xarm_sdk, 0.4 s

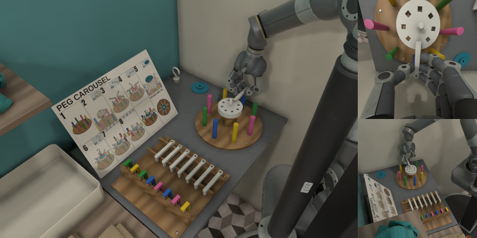R 515 279 118, 4 9 -99, 44 89 10, 8, tips 0 -18 175, 30 14 178, 0 14 178, -30 14 178. Base. Camera -388 292 847, 68 20 -71, 24 -97 -4
arm.set_servo_cartesian([514.7, 279.0, 118.4, 174.2, -0.5, 153.9])
arm.set_gripper_position(46)
arm.move_thumb(0.0, -17.6, 175.4)
arm.move_index(30.3, 14.2, 178.0)
arm.move_middle(0.0, 13.9, 177.6)
arm.move_ring(-30.3, 13.9, 178.0)
base.move(0.0, 0.0, 0.0)

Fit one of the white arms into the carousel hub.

arm.set_servo_cartesian([509.3, 283.6, 146.0, 174.3, -0.6, 153.9])
arm.set_gripper_position(77)
arm.move_thumb(0.0, -19.4, 175.3)
arm.move_index(30.3, 17.2, 178.0)
arm.move_middle(0.0, 17.0, 177.6)
arm.move_ring(-30.3, 17.0, 178.0)
base.move(0.1, 0.0, 0.0)
